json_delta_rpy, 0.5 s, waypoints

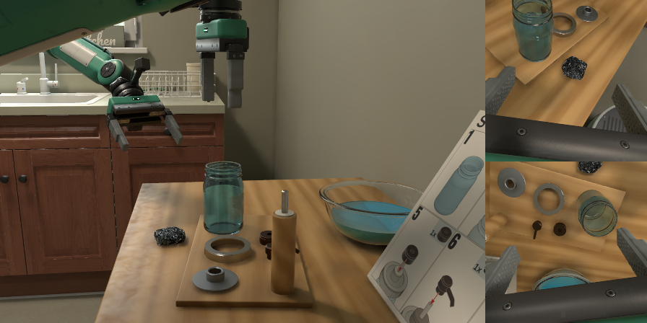R 568 -106 272, 0 0 -100, 0 100 0, 110. L 496 98 166, 16 -81 -56, -98 -19 0, 110. Base. Camera 295 -799 343, 40 89 -24, 91 -41 1

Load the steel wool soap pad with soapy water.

{"right": {"position": {"x": 0.1, "y": -1.8, "z": 0.0}, "rotation": {"roll": 0.1, "pitch": 0.0, "yaw": 0.0}}, "left": {"position": {"x": 17.9, "y": -48.5, "z": -29.1}, "rotation": {"roll": -16.8, "pitch": -3.6, "yaw": 29.3}}, "base": {"forward": 0.0, "left": -0.1, "turn_left": 0.0}}
